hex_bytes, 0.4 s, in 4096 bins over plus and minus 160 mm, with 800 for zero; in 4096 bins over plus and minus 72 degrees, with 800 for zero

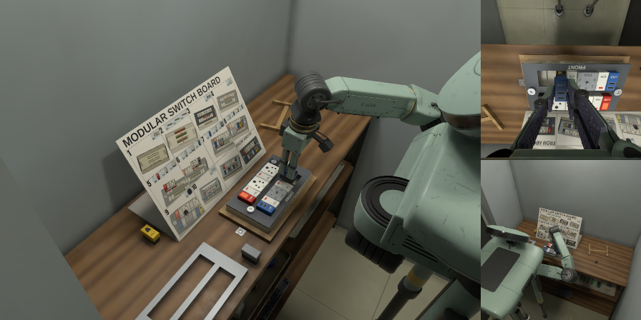R 142 654 664, -8 100 5, -56 0 -83, 21. Base. Camera 1566, 1 69 73, 100 -1 0

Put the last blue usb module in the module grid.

80680D841800800800EB0800800800
